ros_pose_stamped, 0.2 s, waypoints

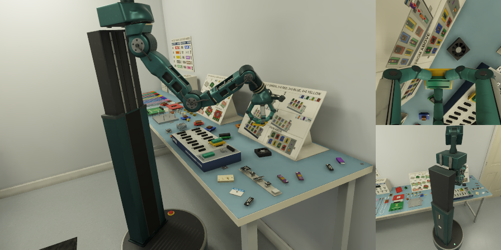R 559 176 120, 0 -2 -100, -62 -78 1, 31, tips 0 -24 136, 20 12 136, -21 12 136. Base. Camera 858 -895 509, -52 79 -32, 85 51 -11
pose: {position: {x: 0.5593, y: 0.1763, z: 0.1195}, orientation: {x: 0.944, y: -0.330, z: 0.003, w: 0.008}}
gripper: {position: 0.0312}
thumb: {thumb_x: 0.0000, thumb_y: -0.0237, thumb_z: 0.1357}
index: {index_x: 0.0202, index_y: 0.0116, index_z: 0.1359}
middle: {middle_x: -0.0214, middle_y: 0.0124, middle_z: 0.1363}
base: {forward: 0.0000, left: 0.0000, turn_left: 0.000}

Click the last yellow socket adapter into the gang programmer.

pose: {position: {x: 0.5035, y: 0.2374, z: 0.1347}, orientation: {x: 0.945, y: -0.327, z: 0.000, w: 0.008}}
gripper: {position: 0.0174}
thumb: {thumb_x: 0.0000, thumb_y: -0.0230, thumb_z: 0.1348}
index: {index_x: 0.0184, index_y: 0.0104, index_z: 0.1340}
middle: {middle_x: -0.0181, middle_y: 0.0105, middle_z: 0.1344}
